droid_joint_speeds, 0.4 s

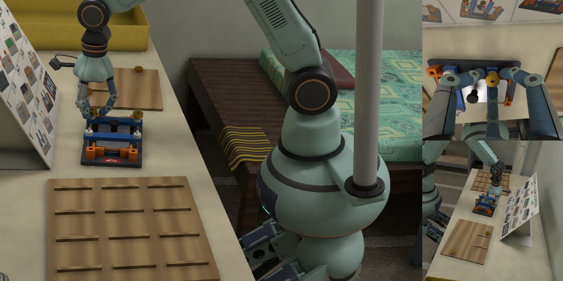R joints 15 18 99 3 51 110, 462 -124 70, 1 -1 -100, -60 -80 0, 32, tips 0 -24 147, 21 11 146, -20 13 147. Torso joints 152. Base. Camera 607 1414 837, -25 -85 -47, -97 23 11

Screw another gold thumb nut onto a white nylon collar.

[0.00, 0.00, 0.00, 0.01, 0.01, -2.22, 0.76, 0.000, 0.000, 0.000, -0.003, 0.000, 0.000, 0.000, 0.000, 0.000, 0.000, 0.000, 0.000, 0.000]
